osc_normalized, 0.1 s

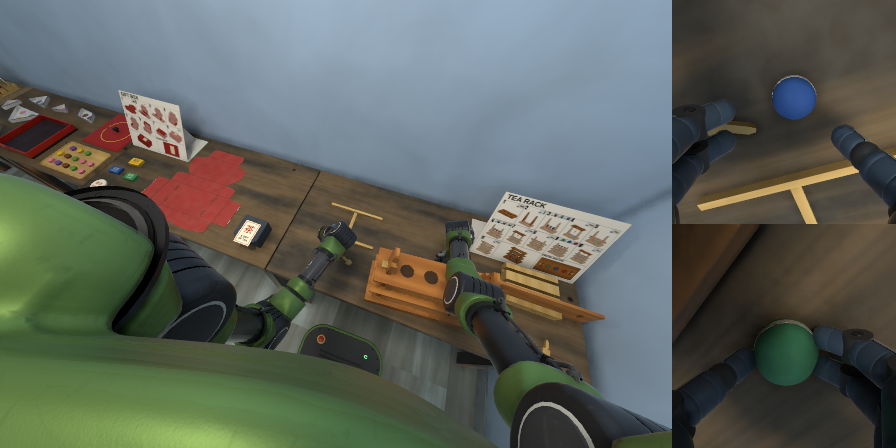R 574 -314 783, 1 2 -100, 63 78 2, 37, tips 0 -27 145, 12 27 147, -12 27 146. L 456 174 844, -1 -3 -100, 45 89 -3, 65, tips 0 42 145, 12 -41 147, -12 -41 146. Base. Camera 98 22 1720, 48 17 -86, 33 -94 0

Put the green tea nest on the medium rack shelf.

[0.002, 0.002, 0.056, 0.000, 0.000, 0.000, 0.65, 0.000, 0.000, 0.000, 0.000, 0.000, 0.000, 0.000, 0.000, 0.000, 0.000, 0.000, 0.000, 0.000, 0.000, 0.000, -0.04, 0.000, 0.000, 0.000, 0.000, 0.000, 0.000, 0.000, 0.000, 0.000, 0.000, 0.000, 0.000]
